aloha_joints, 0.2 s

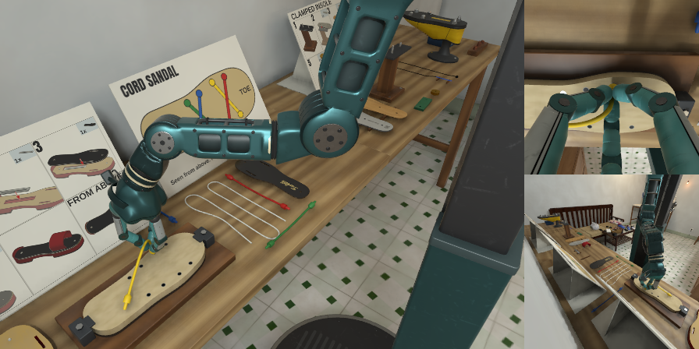R joints -30 5 87 17 -55 153, 407 222 75, 1 0 -100, -62 -79 -1, 3, tips 0 -8 153, 9 5 153, -10 6 153. Torso joints 833. Base. Camera -73 564 669, 42 -67 -62, -85 -52 -1
[-0.532, 0.087, 1.521, 0.291, -0.959, 2.677, 0.02, 0.000, -0.008, 0.153, 0.009, 0.005, 0.153, -0.010, 0.006, 0.153, 0.833, 0.000, 0.000, 0.000]

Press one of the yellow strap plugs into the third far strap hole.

[-0.532, 0.087, 1.520, 0.291, -0.959, 2.676, 0.00, 0.000, -0.001, 0.152, 0.004, 0.002, 0.153, -0.005, 0.003, 0.153, 0.833, 0.000, 0.000, 0.000]
